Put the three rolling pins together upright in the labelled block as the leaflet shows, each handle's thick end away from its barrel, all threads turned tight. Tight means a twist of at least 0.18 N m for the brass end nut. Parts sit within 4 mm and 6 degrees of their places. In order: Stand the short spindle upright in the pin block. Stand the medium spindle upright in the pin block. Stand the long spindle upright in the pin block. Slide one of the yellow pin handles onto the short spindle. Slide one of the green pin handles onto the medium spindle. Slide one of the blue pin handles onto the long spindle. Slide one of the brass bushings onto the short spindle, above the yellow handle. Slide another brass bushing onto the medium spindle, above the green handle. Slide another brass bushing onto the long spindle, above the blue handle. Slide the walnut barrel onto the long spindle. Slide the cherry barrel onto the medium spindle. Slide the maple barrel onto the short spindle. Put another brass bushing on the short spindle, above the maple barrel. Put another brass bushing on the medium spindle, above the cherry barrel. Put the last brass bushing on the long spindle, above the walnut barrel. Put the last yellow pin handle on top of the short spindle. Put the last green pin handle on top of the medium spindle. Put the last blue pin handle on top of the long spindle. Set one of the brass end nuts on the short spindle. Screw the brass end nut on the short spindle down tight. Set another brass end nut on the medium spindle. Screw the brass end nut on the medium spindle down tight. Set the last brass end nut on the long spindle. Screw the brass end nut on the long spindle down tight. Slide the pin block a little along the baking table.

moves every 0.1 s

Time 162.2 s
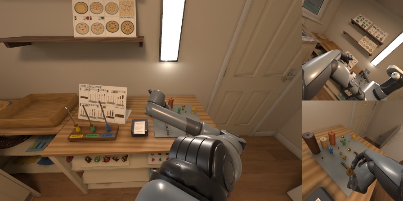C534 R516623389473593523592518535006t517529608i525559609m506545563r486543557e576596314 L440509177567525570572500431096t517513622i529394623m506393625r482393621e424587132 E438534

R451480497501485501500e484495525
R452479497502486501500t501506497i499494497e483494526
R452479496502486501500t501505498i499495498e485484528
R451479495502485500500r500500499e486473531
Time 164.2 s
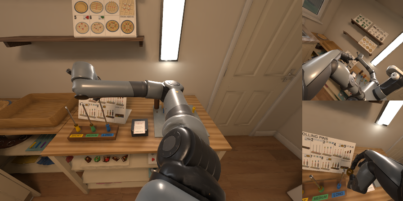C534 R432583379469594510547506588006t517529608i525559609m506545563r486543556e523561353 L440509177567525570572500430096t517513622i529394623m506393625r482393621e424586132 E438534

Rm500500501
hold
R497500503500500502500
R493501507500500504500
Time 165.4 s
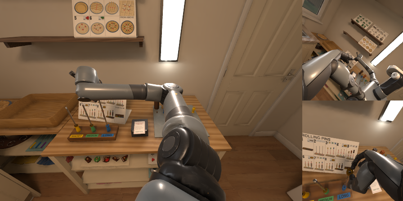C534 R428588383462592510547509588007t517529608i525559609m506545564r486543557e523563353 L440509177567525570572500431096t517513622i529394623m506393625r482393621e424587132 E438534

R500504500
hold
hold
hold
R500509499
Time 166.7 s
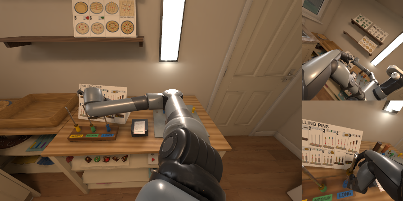C534 R428611383462592510547509588007t517529608i525559609m506545564r486543557e525571352 L440509177567525570572500431096t517513622i529394623m506393625r482393621e424587132 E438534

R500529499
R500529500
R501530500499500500500
R500529500
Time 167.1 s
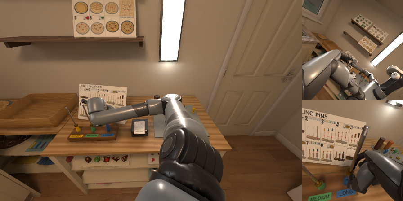C534 R428624382463592510547510588007t517529608i525559609m506545564r486543557e525576351 L440509177567525570572500431096t517513622i529394623m506393625r482393621e424587132 E438534

R500529499
R500527499
R500525500
R500519500e498505498
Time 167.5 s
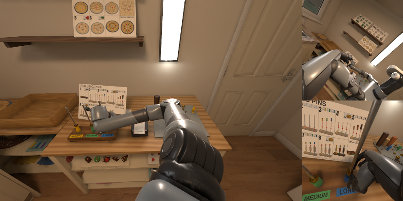C534 R428637382463592509547510588007t517529608i525559609m506545564r486543557e524581349 L440509177567525570572500431096t517513622i529394623m506393625r482393621e424587132 E438534

R500514499
R500510500
R501508500
R501504500
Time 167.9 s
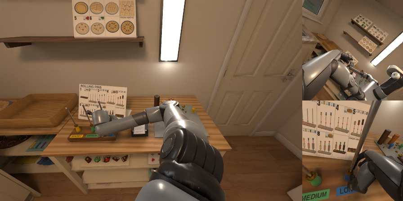C534 R428642382462592510547510588007t517529608i525559609m506545564r486543557e524583349 L440509177567525570572500431096t517513622i529394623m506393625r482393621e424587132 E438534

hold
Rt501505497
hold
Rt501504498i500497499
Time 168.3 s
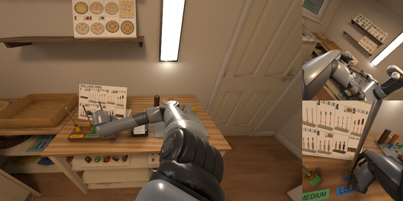C534 R428642382462592510547510588007t517529608i525559609m506545564r486543557e524583349 L440509177567525570572500431096t517513622i529394623m506393625r482393621e424587132 E438534

Rt500501500i500499500
Rt500499500i500501500
R501499499t500498500
R502499499t500498500i500502500
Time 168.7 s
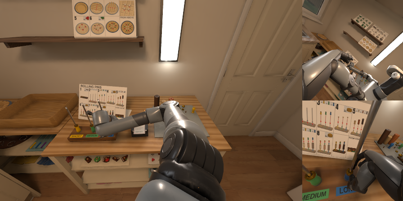C534 R428642382462592509547510588008t517528608i525560609m506545564r486543557e524583349 L440509177567525570572500431096t517513622i529394623m506393625r482393621e424587132 E438534

R504496499t500497500i500504500m500500501r500500501
R506493499t500492501i501510500m500499505r500499504
R507491499t500494500i501510500m500500506r500499505
R506492498t500497500m500500506r500499505
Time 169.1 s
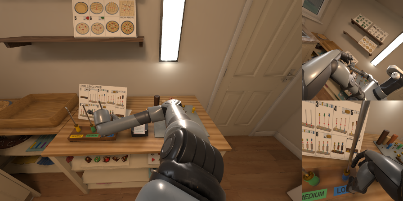C534 R430640382462592510547510588019t517521609i526568609m506544569r487542560e526581349 L440509177567525570572500430096t517513622i529394623m506393625r482393621e424587132 E438534

R504496499t500500499m500500505r500499505
Rt500501499m500499504r500499504
Rr500499503
hold
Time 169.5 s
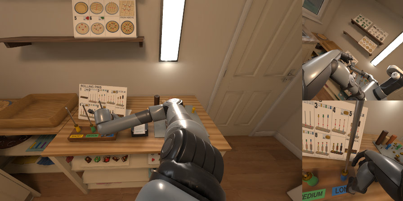C534 R431639381462592509547510588019t517521607i526571609m506543574r487541566e528581349 L440509177567525570572500431096t517513622i529394623m506393625r482393621e424587132 E438534

hold
Rt500498503i500504505m500500504
Rt499490512i501514513m500503521
Rt499476515i502527514m500523541
Rt500472510i502528507m500555543
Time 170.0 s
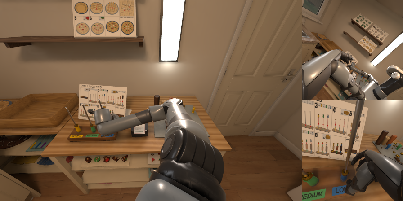C534 R431639381462592509547510588040t516510619i527588623m506547598r487540566e527581349 L440509177567525570572500431096t517513622i529394623m506393625r482393621e424587132 E438534

Rt501477503m500553527
Rm500539508
Rt500495499i500503500m500518500
hold
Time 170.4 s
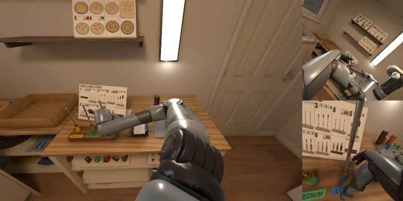C534 R431639381462592509547510588096t517488622i529606623m506604625r487540566e527581349 L440509177567525570572500431096t517513622i529394623m506393625r482393621e424587132 E438534

hold
R508491503500501500500t500507502i499495502m500499500
R516481507501502499500t500513502i499488502m500493500
R525472511501503499500t500517501i499485501m500488500
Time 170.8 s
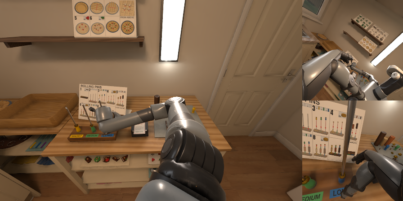C534 R435635383463592511548509587092t517494624i529601625m506604625r487540566e531578350 L440509177567525570572500430096t517513622i529394623m506393625r482393621e424587132 E438534

R531467514500504499500t500512500i499489500m500488500e525466503
R534466517500505499500t500503500i500498500m500488500e526460501
R536468521501505498500t500501500i500497500m500495500
R537473524501506498500t500501500m500496500
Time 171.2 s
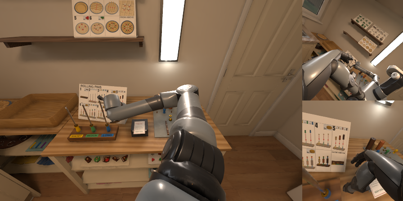C534 R449620390465593514554507584070t517504624i528591625m506590625r487540566e542561350 L440509177567525570572500430096t517513622i529394623m506393625r482393621e424587132 E438534

R538476526500507498500t500507500i500499500m500500499
R539481529500506498500t500501500m500498500
R539486531501506498500t500503500i500499500m500498500
R539490534501506498500t500498500m500499501
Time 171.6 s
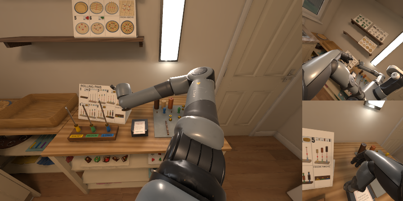C534 R467612403469593518562505578065t517508624i527589625m506588624r487540566e549541345 L440509177567525570572500430096t517513622i529394623m506393625r482393621e424587132 E438534

R538493534501506498500t500498500
R539497536501506498500
R538500536501505499500
R538502537501505499500
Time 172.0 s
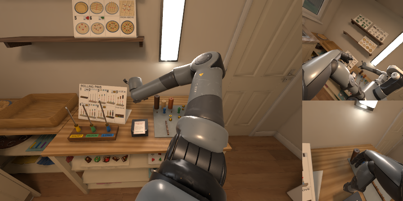C534 R484610419472594522568503573066t517506624i527588625m506588625r487540566e549530341 L440509177567525570572500431096t517513622i529394623m506393625r482393621e424587132 E438534

R538504537500505498500
R537506536500504499500
R536508537501504499500
R536510537502503499500
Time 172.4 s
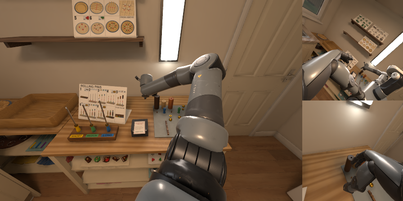C534 R500612435475594523573502568066t517506624i527588625m506588625r487540566e549533342 L440509177567525570572500431096t517513622i529394623m506393625r482393621e424587132 E438534

R536512537501503499500
R533513535501503499500
R530514531
R523511523
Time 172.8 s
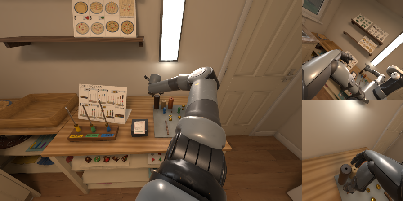C534 R515618450477594525575501566066t517506624i527588625m506588625r487540566e550545345 L440509177567525570572500431096t517513622i529394623m506393625r482393621e424587132 E438534

R515508515
R506504507
hold
R500499500
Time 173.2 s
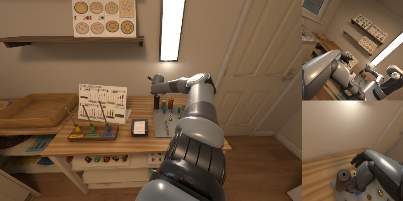C534 R519620454477594525575501566066t517506624i527588625m506588625r487540566e550550346 L440509177567525570572500431096t517513622i529394623m506393625r482393621e424587132 E438534

hold
hold
hold
R496507503
R492514506
